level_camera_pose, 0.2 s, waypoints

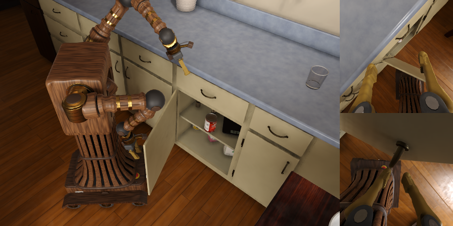R -175 1241 908, 27 96 -4, -14 0 -99, 28. L 75 824 1161, 41 90 15, 28 4 -96, 100. Camera 1787, 0 71 70, 100 -1 0
R456810477527596496486500401028 L519706540541590515528504404100

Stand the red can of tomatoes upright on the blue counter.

R458808462526596497489500401028 L527719532553582521535502406100
